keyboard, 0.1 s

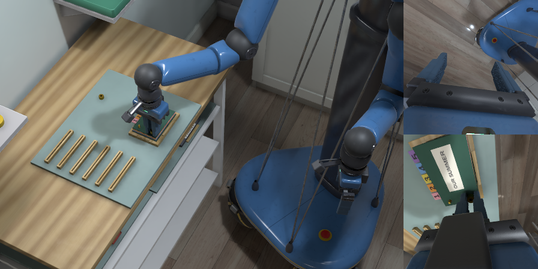R -152 1550 1260, 0 100 0, 85 0 -53, 15. L 369 1502 996, -3 100 -1, 11 1 99, 94. Base. Camera 1607, 0 78 62, 100 0 0

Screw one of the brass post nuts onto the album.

R> e2 z15
